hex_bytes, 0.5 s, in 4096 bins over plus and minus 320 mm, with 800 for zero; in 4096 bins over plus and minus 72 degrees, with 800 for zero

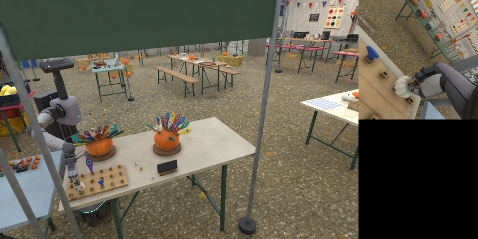R -634 827 939, 0 100 -1, 35 -1 -94, 8, tips 13 29 104, 20 49 106, 5 50 105, -9 34 54. Base. Camera 936, -2 43 90, 100 5 0

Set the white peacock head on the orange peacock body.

8237D16BE81E7FA7C7FFF8017F78047FF7FA7FC8027FA7FB8008007F1800800800
